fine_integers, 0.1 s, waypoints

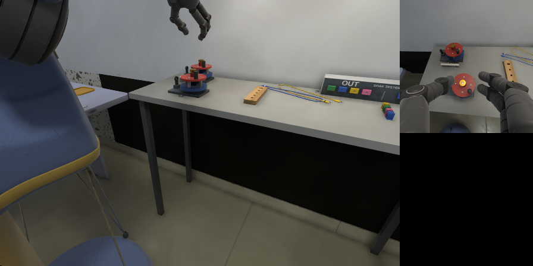R 639 -5 1107, 59 25 -77, 28 -95 -10, 50, tips 0 -37 177, 15 35 178, -15 35 178. Base. Camera 30 -637 1152, 62 62 -48, 70 -71 -2
63864,-480,110685,-27680,-3467,-9691,4958,0,-3667,17666,1517,3548,17835,-1517,3533,17785,0,0,0

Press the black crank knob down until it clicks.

done
